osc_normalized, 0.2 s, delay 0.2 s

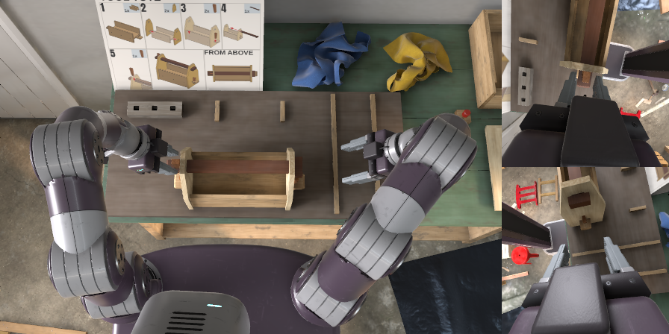R 356 -269 1018, 0 63 -77, 100 -1 0, 68. L 355 143 1020, 0 -42 -91, -100 0 0, 34. Base. Camera -7 -58 2192, 29 1 -96, 1 -100 -1

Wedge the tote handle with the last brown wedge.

[0.000, 0.000, 0.000, 0.000, 0.000, 0.000, -0.45, 0.001, 0.083, 0.174, 0.000, 0.000, 0.000, 0.28, 0.000, 0.000, 0.000]
